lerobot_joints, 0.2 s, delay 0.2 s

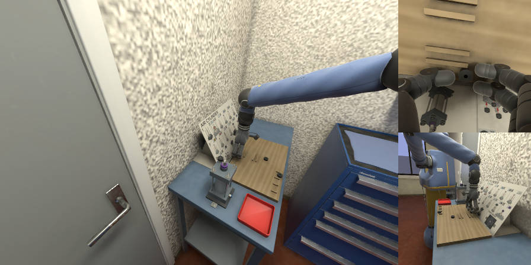R joints 112 20 -125 94 -62 18 -1, 826 -90 34, 1 0 -100, -96 29 -1, 28, tips 0 -26 159, 15 24 160, -15 25 160. Torso joints 633. Base. Camera 146 13 618, 81 17 -56, 20 -98 0
{"j1.pos": 111.8, "j2.pos": 20.3, "j3.pos": -124.7, "j4.pos": 93.6, "j5.pos": -62.3, "j6.pos": 17.9, "j7.pos": -1.5, "grip.pos": 18, "thumb_x.pos": 0.0, "thumb_y.pos": -26.0, "thumb_z.pos": 158.6, "index_x.pos": 15.2, "index_y.pos": 24.3, "index_z.pos": 159.8, "middle_x.pos": -15.2, "middle_y.pos": 24.7, "middle_z.pos": 160.3, "t1.pos": 633.5, "forward.pos": 0.0, "left.pos": 0.0, "turn_left.pos": 0.0}

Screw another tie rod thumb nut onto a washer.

{"j1.pos": 111.6, "j2.pos": 20.3, "j3.pos": -124.7, "j4.pos": 93.5, "j5.pos": -62.3, "j6.pos": 17.8, "j7.pos": -1.5, "grip.pos": 13, "thumb_x.pos": 0.0, "thumb_y.pos": -21.0, "thumb_z.pos": 158.6, "index_x.pos": 15.2, "index_y.pos": 19.8, "index_z.pos": 159.8, "middle_x.pos": -15.2, "middle_y.pos": 20.2, "middle_z.pos": 160.3, "t1.pos": 633.6, "forward.pos": -0.1, "left.pos": 0.0, "turn_left.pos": 0.0}
